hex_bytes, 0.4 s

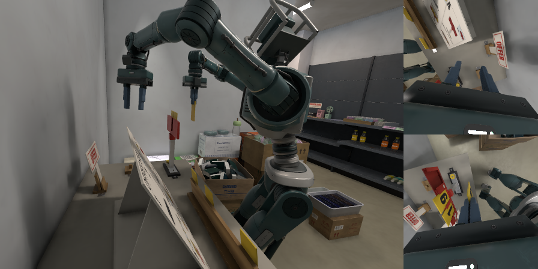R -38 33 932, 1 100 -1, 93 0 36, 2. L -234 51 653, -2 99 -11, -98 0 21, 44. Base. Camera 377, 1 20 98, 100 -7 0

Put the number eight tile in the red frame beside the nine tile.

AD85C96487F380B7E5FFF8008008008008008009A3800800800
